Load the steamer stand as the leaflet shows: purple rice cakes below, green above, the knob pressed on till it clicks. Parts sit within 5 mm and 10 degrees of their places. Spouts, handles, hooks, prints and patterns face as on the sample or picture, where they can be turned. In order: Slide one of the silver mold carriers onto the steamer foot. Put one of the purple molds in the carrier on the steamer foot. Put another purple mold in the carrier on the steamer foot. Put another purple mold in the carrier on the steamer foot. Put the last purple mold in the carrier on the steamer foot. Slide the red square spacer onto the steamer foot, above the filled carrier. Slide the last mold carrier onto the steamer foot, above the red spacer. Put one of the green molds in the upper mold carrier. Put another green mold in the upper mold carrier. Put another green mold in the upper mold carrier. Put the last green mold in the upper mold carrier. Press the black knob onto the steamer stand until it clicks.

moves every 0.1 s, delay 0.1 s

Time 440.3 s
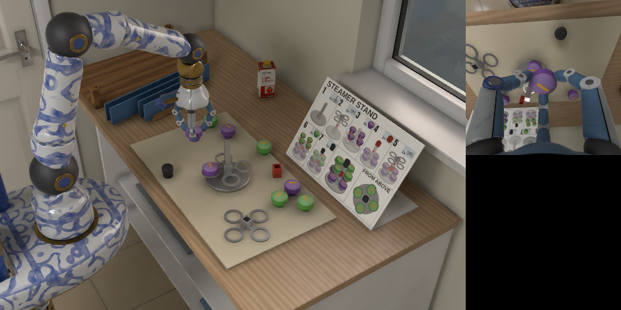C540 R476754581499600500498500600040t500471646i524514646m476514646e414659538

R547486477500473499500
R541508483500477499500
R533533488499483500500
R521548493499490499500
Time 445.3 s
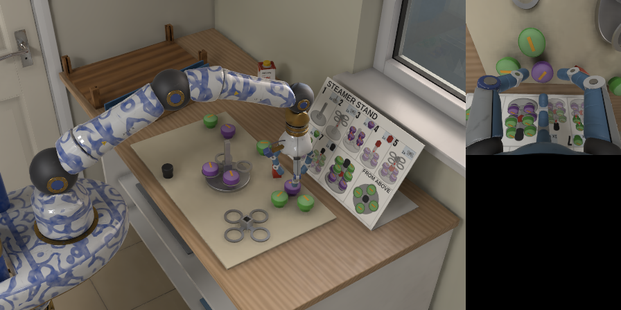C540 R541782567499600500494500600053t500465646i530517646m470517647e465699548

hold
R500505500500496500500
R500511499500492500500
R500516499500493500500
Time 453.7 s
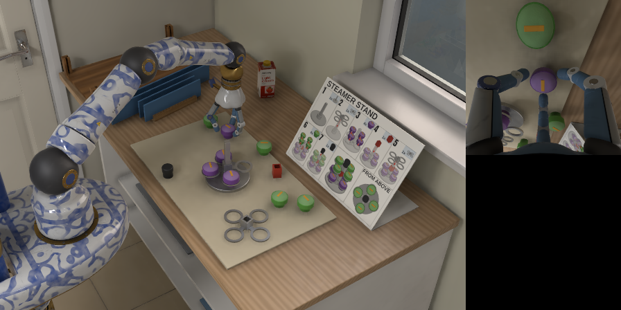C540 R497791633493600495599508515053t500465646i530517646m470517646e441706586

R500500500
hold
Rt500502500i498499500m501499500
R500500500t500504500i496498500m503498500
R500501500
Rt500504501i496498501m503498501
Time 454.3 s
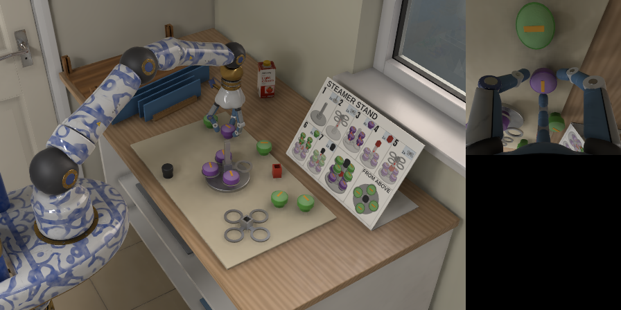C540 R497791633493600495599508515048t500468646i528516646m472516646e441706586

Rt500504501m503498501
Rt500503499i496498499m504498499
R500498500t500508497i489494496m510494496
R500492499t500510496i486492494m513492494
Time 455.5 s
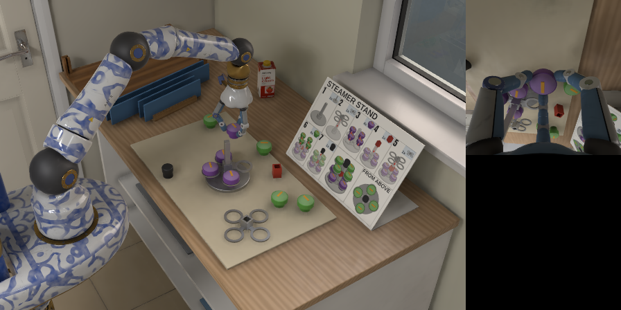C540 R503776609493600497599507493040t500472646i524514646m475514646e438687574

R512498450499516500500
R510502457500512500500
R508505466500509501500
R505506479
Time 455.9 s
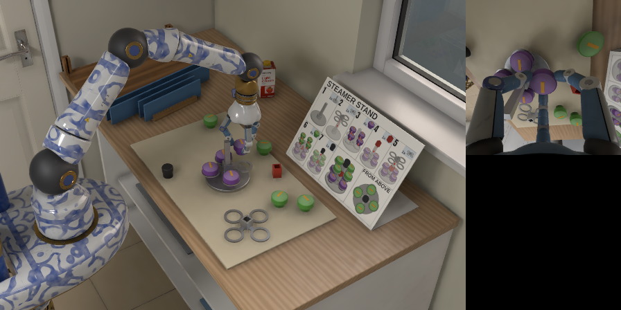C540 R507776589492600499596507473040t500472646i524514646m476514646e440683567

R503506490499502500500
R501504497
R500502499
hold
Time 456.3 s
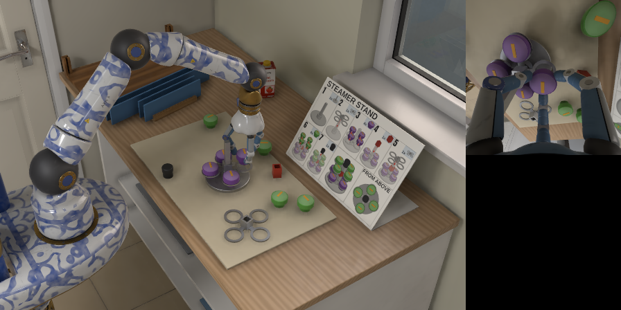C540 R508779585492600498595507470040t500472646i524514646m476514646e441684567

hold
R500502501
R499506501500499499500
R499510501
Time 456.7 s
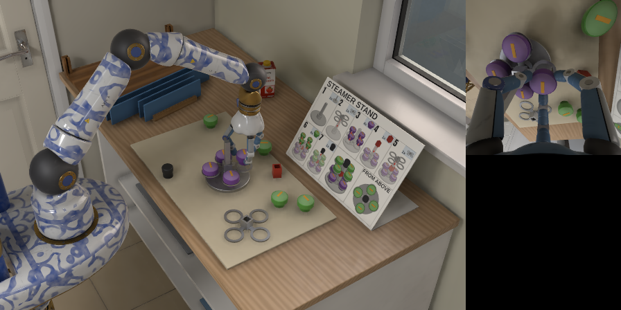C540 R508779585492600498595507470040t500472646i524514646m476514646e441684567

R499511500
R500512500
R500511500i486490493
R500508500
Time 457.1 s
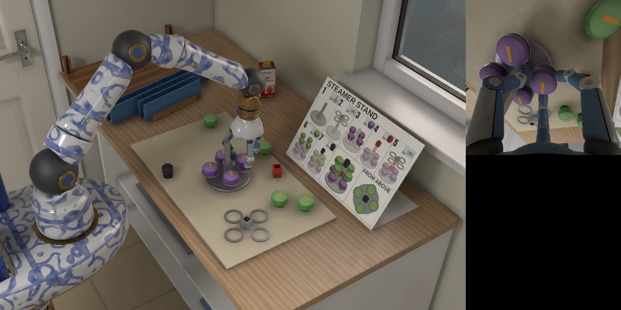C540 R508784586492600498595507470040t500472646i524514646m476514646e442685568

R500504500
R500502500
hold
hold
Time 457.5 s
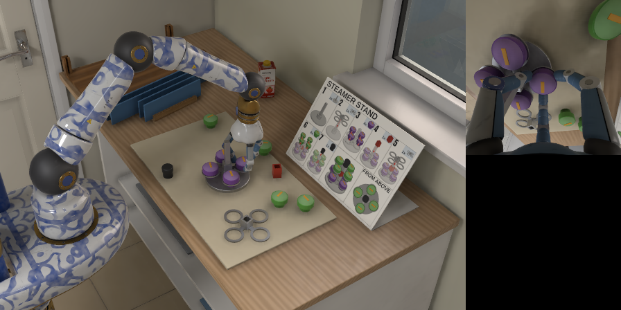C540 R508786586492600498595507470040t500472646i524513646m476514646e442686568

hold
Rt500506498i492495497m507496497
R500500500t500500499i499500500m501500500
Rt500499500i501500500m499500500
Rt500499500i501501500m499501500
Rt500498500i502501500m498501500
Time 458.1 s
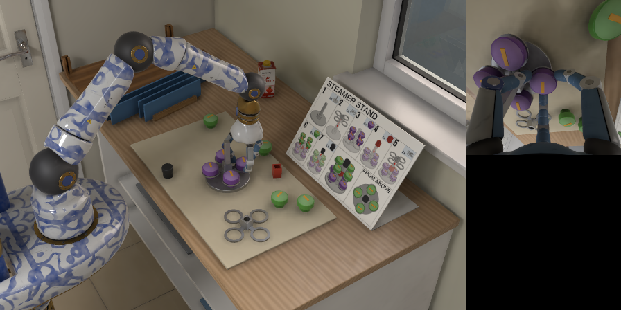C540 R508786586493600498595507470044t500470646i526514646m474515646e442686568

R500499500t500497500i502501500m498501500
R501492500t500497500i503501500m498501500
R503484499500499500500i503502500m498502500
R514479499500496499500m498502500
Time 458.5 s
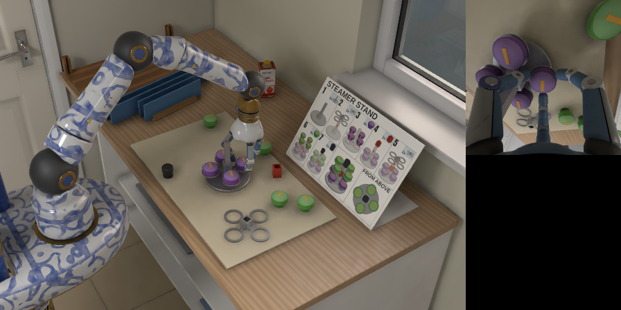C540 R508783586493600498595506471050t500466646i529516646m472516646e442685567

R524480499500492499500t500499500
R530489500501487498500
R531497499502483498500m499500500
R530501499502482497500
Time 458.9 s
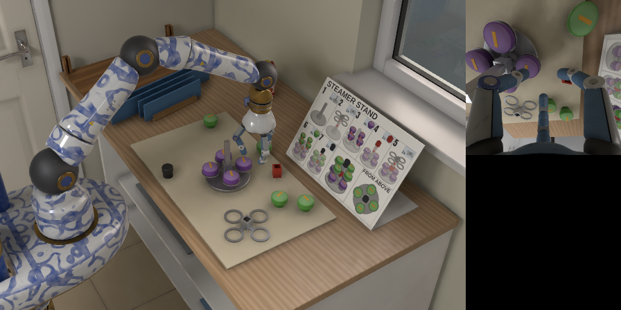C540 R518778585495600498599505484053t500466646i530517646m471517646e446687566

R529502500501482497500
R525505500501485497500
R521508500501488498500
R513509500
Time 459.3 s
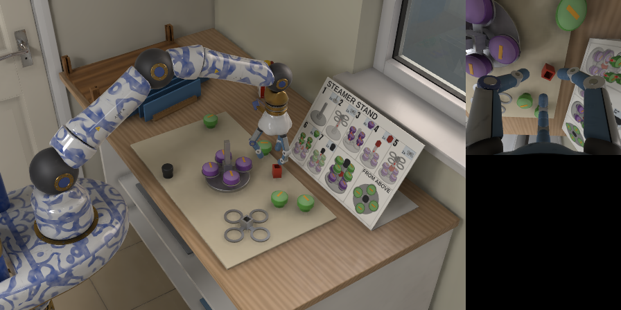C540 R531780585498600499599502510053t500465646i530517646m470517646e456697563

R507509500500498499500
R502505500
hold
hold
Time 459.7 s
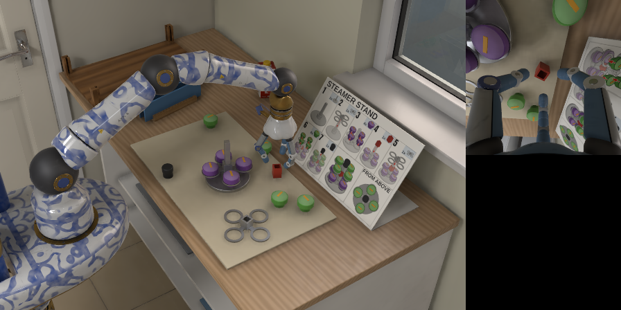C540 R532782585499600499599501512053t500465646i530517646m470517646e457699563

hold
R500504500501500500500t500501500i498499500m502499500
R500508499t500504500i496498500m504498500
R500512499
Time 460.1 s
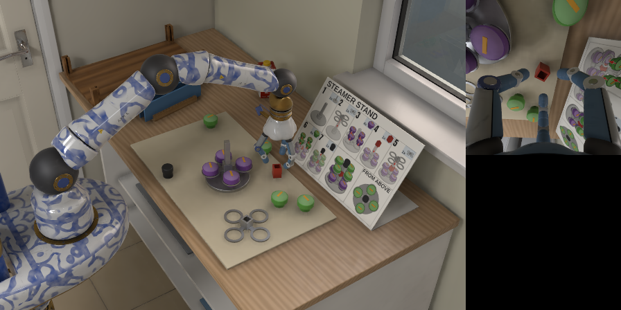C540 R532784585499600500599501512050t500467646i528516646m471516646e457699563

R500514500t500504500i496498500m504498500
R500514500t500499500i499500500m501500500
R500513500t500503499i494497498m505497498
R500510500t500501500i499499500m501499500
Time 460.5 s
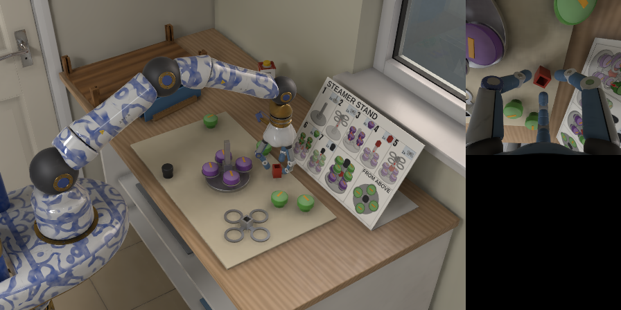C540 R532789585499600500599501512044t500469646i525515646m474515646e458700564

R500506500t500502500i497498499m503498499
Rt500506498i492495497m508495497
Rt500500501i501501501m499501501
R500500500t500501500i498499500m501499500
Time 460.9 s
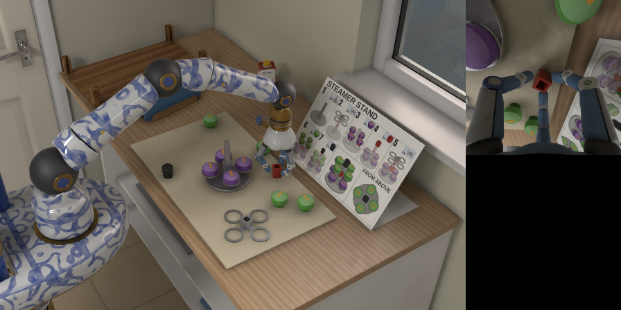C540 R532791585499600500599501512032t500474645i519511644m480511644e459702564

Rt500498501i505503502m495503502
Rt500501501i500500501m500500501
Rt500503501i498499501m502499501
hold
Rt500505500i496498500m504498500
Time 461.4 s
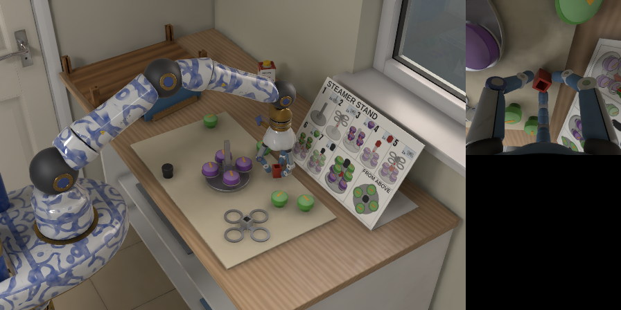C540 R532791585499600500599501512032t500475647i520512646m479512646e459702564

Rt500501500i499500500m501500500
Rt500507498i492495497m508495497
Rt500513494i483490491m517490491
Rt500518491i478487487m522487487
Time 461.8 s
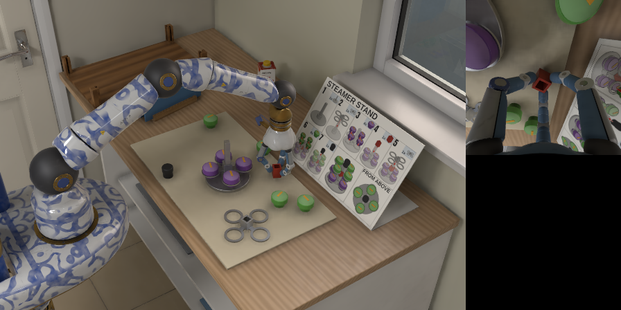C540 R532791585499600500599501512025t500479646i517509646m482510646e459702564

R500498500t500515492i480489488m520489488
R499492500t500514494m520490489
R498483499i480490489
R492470499i480490488e488483500
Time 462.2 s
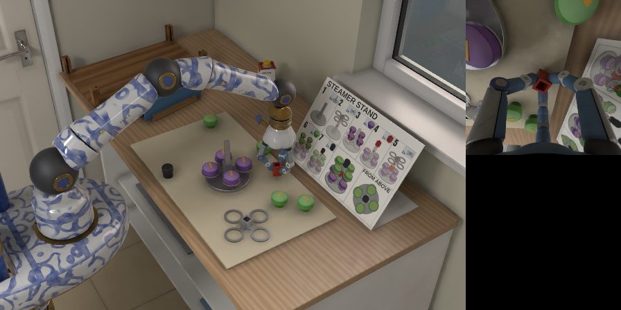C540 R532789585499600500599501512023t500480645i517509645m482509645e458701564

R485459499500499500500e481474500
R477454498500498500500
R471454497500497501500t500513494i481491490m519491490
R466457497500496501500
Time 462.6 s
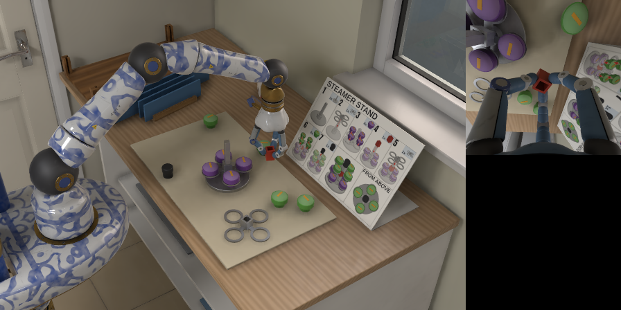C540 R524770584500600501599500514023t500481645i517509645m482509645e448687562

R463460498500496501500t500512494i482491490m519492490
R459465497499496501500
R458472497499496501500
R461481497
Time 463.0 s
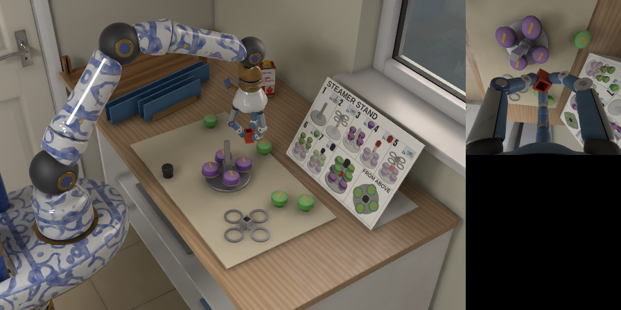C540 R509757583500600500598500519023t500481645i517509645m483510645e437675559

R467488497500498501500
R479497498
R489503499
R496504500
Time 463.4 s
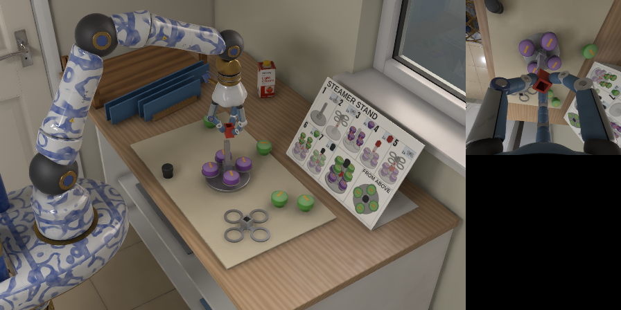C540 R497753582499600501598501522023t500481645i517509645m483510645e425667553

hold
Ri481492489
hold
R500501500
R499505501500499500500
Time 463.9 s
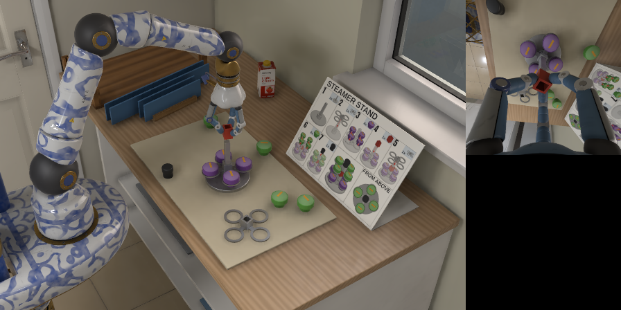C540 R497754582499600500598501522023t500481645i517510645m483510645e425667553

R498510502
R499511501t500513494i480491489m520492489
R500510500
R500508500
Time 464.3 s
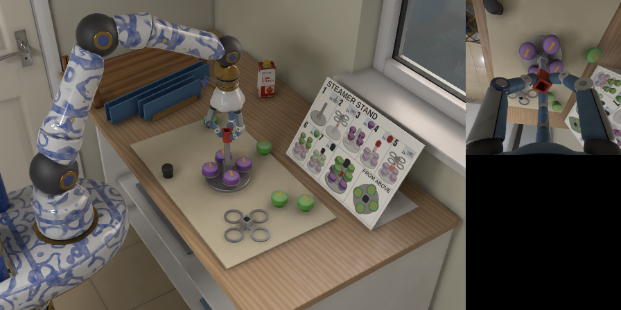C540 R497758583499600500597501523023t500481645i517510645m483510645e426668554

R500508500
R500510500
R500515500
R500523500
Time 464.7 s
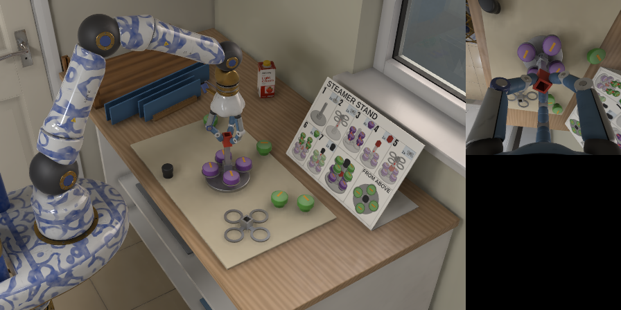C540 R497762583499600500597501523023t500481645i517510645m483510645e427668555

R500528500501500499500
R500528500
R501524500
R501516500
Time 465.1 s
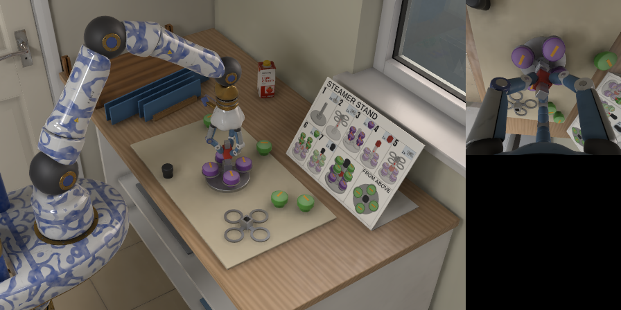C540 R497774583499600501597500523023t500481645i517509645m483510645e430671558

R500510500
hold
hold
Rt500512494i479492489m521493489
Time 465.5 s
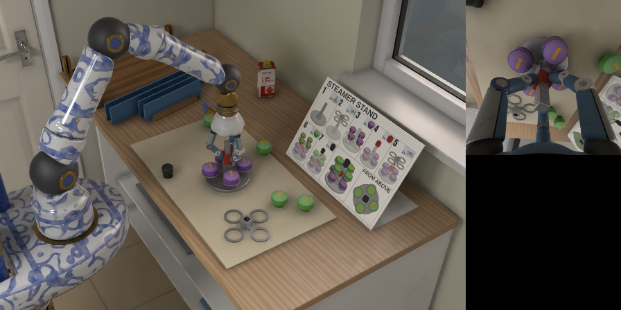C540 R496777583500600501597500523023t500481645i517510645m483510645e431672558

hold
Rt500509496i484494492m516494492
R501500501t500503499i494498498m506498498
R501501501t500499500i501500500m499500500
Rt500499500m499501500
Rt500499500i501501500m499501500
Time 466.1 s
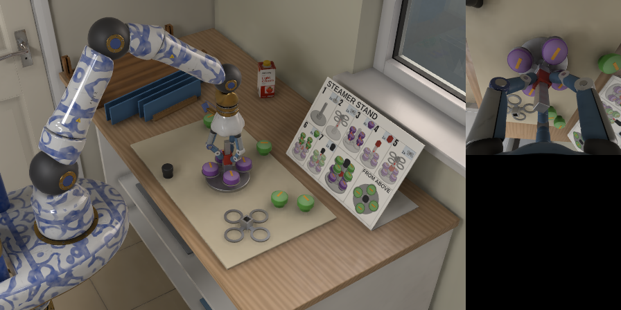C540 R497777583500600501597500523028t500478646i519510646m480510646e431672558

R500500500t500498500i502502500m499501500
R500499500t500497500i503503500m497502500
R500492500t500497500m497503500
R500481500i503502500m498502500
R499466499t500498500m498502500
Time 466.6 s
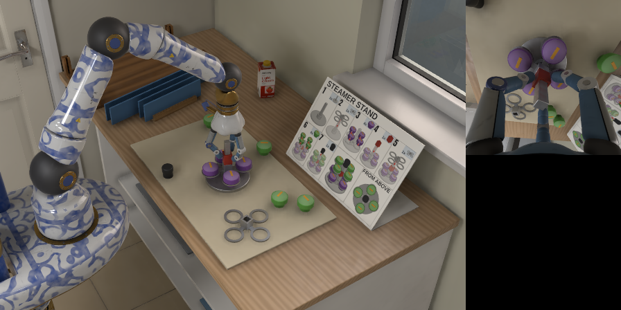C540 R497773583500600501597500523035t500475646i522513646m477513646e430671557

R500456498t500497501i502501501m498501501
R502453492499497500500i502501501
R505459483499494501500
R509484468500490501500
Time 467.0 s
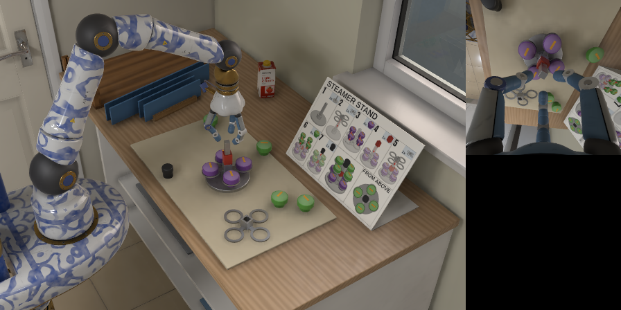C540 R497757581500600501597500526039t500472647i524514647m476514647e426667553

R511509457500486500500
R513523453499484500500
R513527453499483500500e513503493
R513528453499483500500
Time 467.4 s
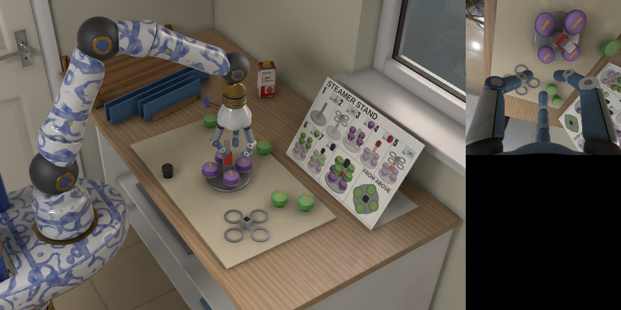C540 R503762561499600501588501547040t500472647i524514647m475514647e430666547

R512528454499483499500
R511529455499484499500
R511528458499486499500
R509527465499489500500
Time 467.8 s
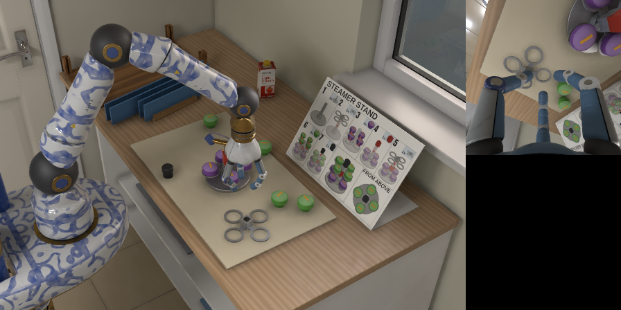C540 R507773545499600500577500564040t500472647i524514647m475514647e435668543

R507523474499492500500
R504516485499495500500
R502511493
R500505497
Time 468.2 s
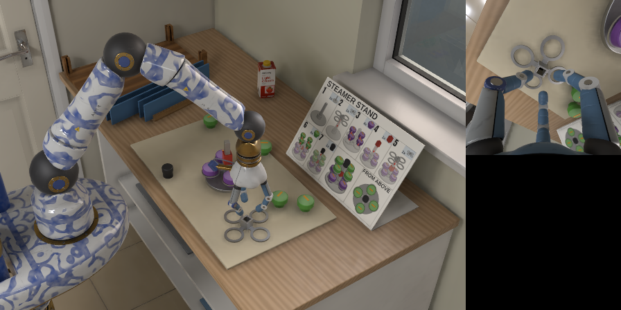C540 R509781535499600499569501572040t500472647i524514647m475514647e442672540

R500502499
hold
hold
R500504500
R500509500500501499500
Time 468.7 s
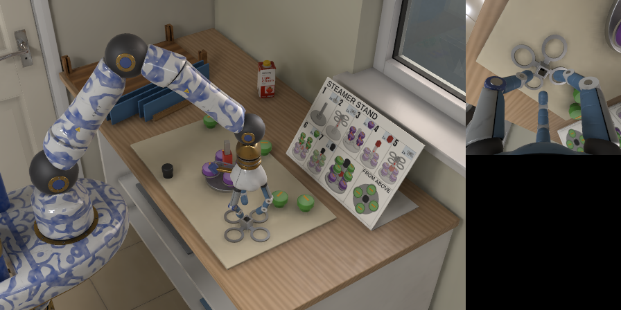C540 R509782535499600499570501572040t500472647i524514647m475514647e443673540

R500514501
R499516501
R499516500
R500515499501500500500
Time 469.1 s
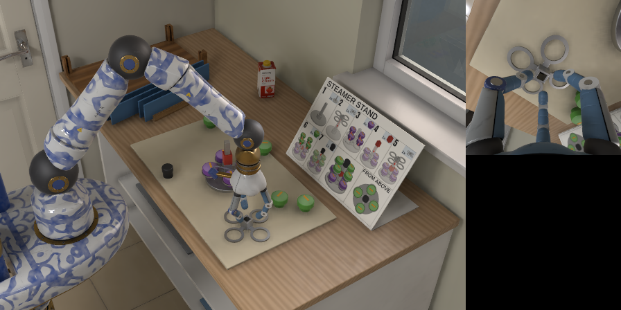C540 R509788535500600499570501571040t500472647i524514647m475514647e446675541

R500511500
R500507500500500500500
hold
hold
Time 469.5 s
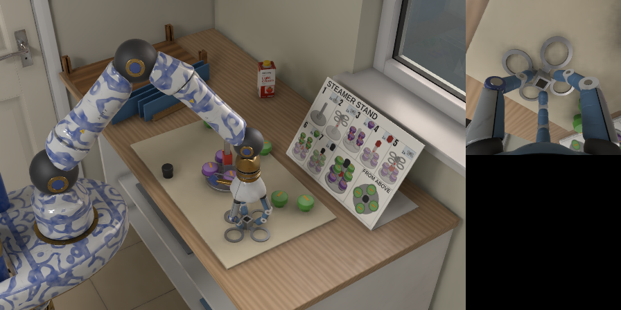C540 R509793535500600500570500571040t500472647i524514647m475514647e448676541

hold
Rt500505500i496497500m505498500
hold
Rt500505500i495497500m505498500
R500500500t500501500i499500500m501499500
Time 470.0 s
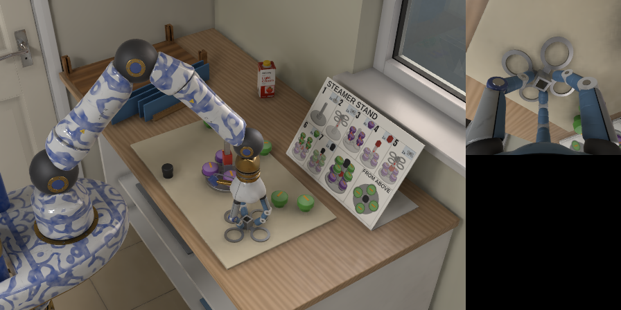C540 R509793535500600500570500571033t500476647i522512647m479513647e448676541

Rt500507497i491495496m508495496
Rt500514494i484491492m516490492
Rt500517493i480488489m520488489
Rt500516493i480489489m520489489
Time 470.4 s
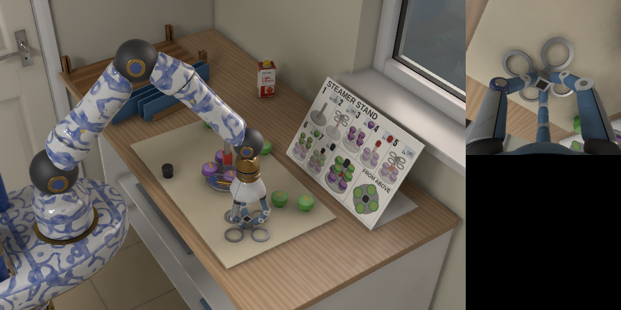C540 R509793535500600500570500571024t500480646i518510646m482510645e448676541

R500495500t500514493i481490489
R500487501t500513494i482491491m518491491
R498474506500501500500t500512495i484491492m516492492
R496461513500503500500t500511495i484492492
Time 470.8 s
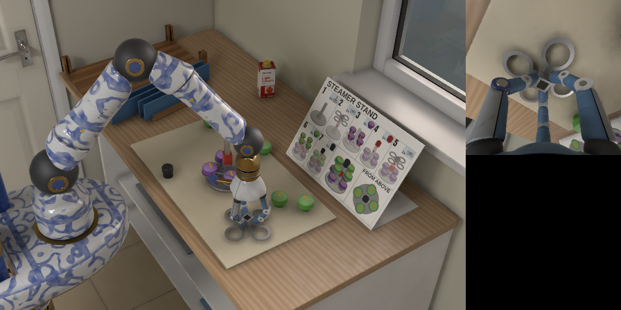C540 R509790535500600500570500571023t500481646i517510646m483510646e445674541

R494452521500507500500i485492492m515492492
R493451527500512500500t500510496m515493493
R492454533500515500500i486493493m514493493
R491456536500516500500
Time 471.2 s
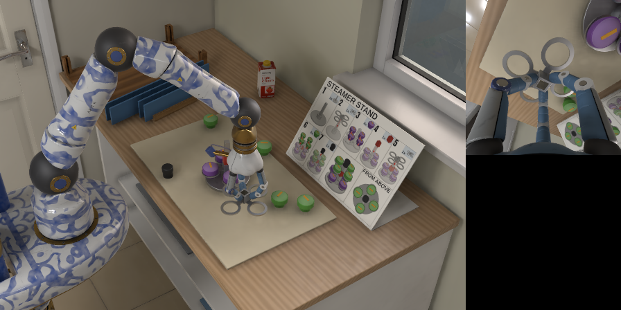C540 R507773543500600500577500564023t500481646i517510646m483510646e437669542

R489460540501517501500t500509496i487494494m513494494
R488465544501518501500
R487475548500517501500t500508496i488495494m512494494
R487485550500516500500
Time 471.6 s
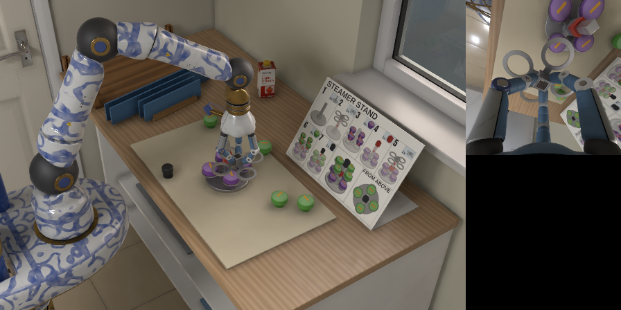C540 R502755562500600500591500540024t500481646i518510646m483510646e426665546

R488495547501513500500m512495495e493504519
R489501540501510500500e496505518
R492505529500507500500t500509496i486494494m513494494
R496506515i486493493m514493493
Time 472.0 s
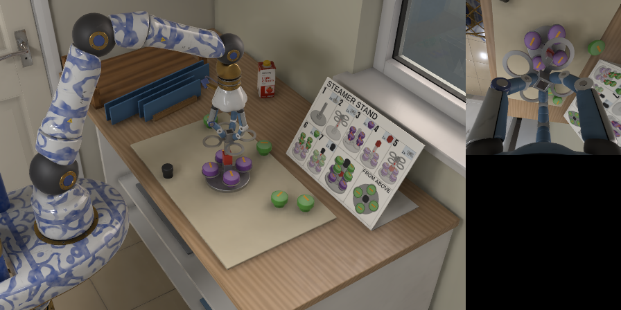C540 R497753580500600499597500524024t500481646i518510646m482510646e424666553

R498506506
R499503502m514494493
hold
hold
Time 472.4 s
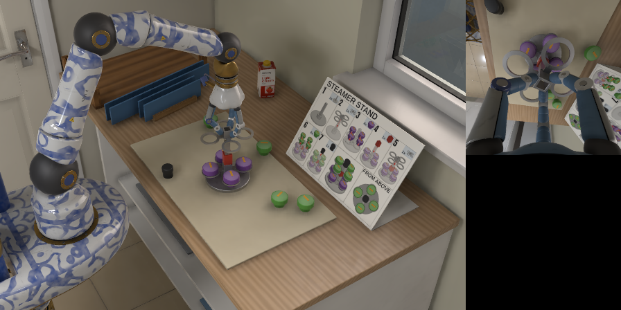C540 R497755583500600499598500522024t500481646i518510646m483510646e425667554

R500505500
R500510499500500501500
R500511499
R500508500
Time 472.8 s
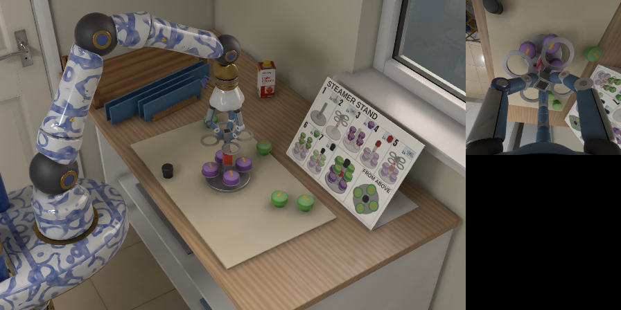C540 R497758583499600499597501522024t500481646i518510646m483510646e426668555

R500507500
R500507500
R500509499
R500511500i485494493
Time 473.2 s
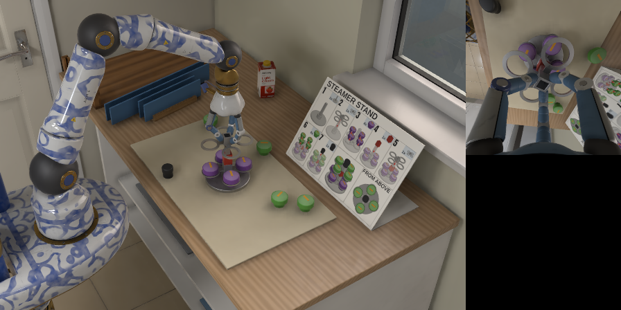C540 R497761583499600499597501522024t500481646i518510646m483510646e426668556

R500514500
R500515500
R500513500
R500508500
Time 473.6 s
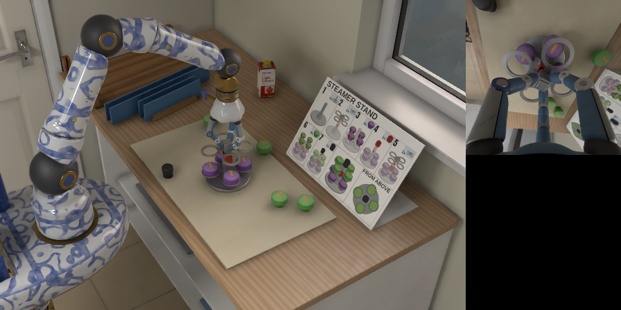C540 R496768583499600499597501522024t500481646i518510646m483510646e428670557

R500503500
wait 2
R500500500t500507497i489496495m511496495
R500501500t500502499i496498499m504499499
Rt500499500i501500500m499500500
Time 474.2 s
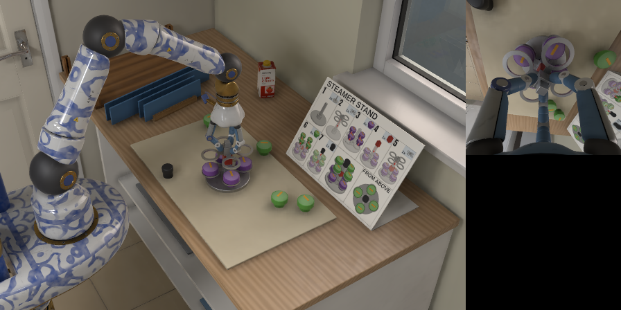C540 R496770583499600499597501522026t500479646i519510646m481511646e429670558

Rt500499500i501501500m499501500
Rt500498500i501501500m499501500
R500499500t500498500i502501500m498501500
R500492500t500494500i504503500m496503500
R501483499i504503500m495503500
R505471497500499500500m497502500
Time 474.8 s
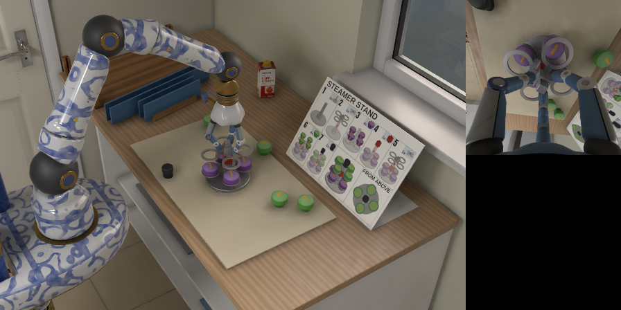C540 R497768583499600499597501522034t500475646i522512646m478512646e428670557

R511466493t500498500i502501500
R525480484500499500500
R538500477500498500500m499500500
R544514473500497500500t500499501
